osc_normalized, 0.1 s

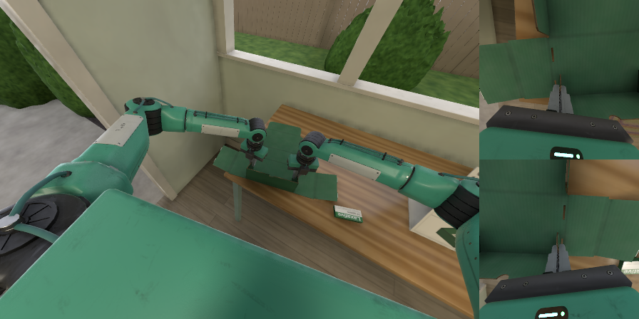R 572 -79 67, 0 0 -100, 24 -97 0, 2. L 573 126 67, -1 0 -100, -24 -97 0, 2. Base. Camera 127 26 684, 57 21 -79, 35 -94 0

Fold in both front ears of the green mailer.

[0.002, -0.011, -0.002, 0.000, 0.004, -0.054, 0.69, 0.005, 0.009, -0.002, 0.001, 0.003, 0.053, 0.69, 0.000, 0.000, 0.000]
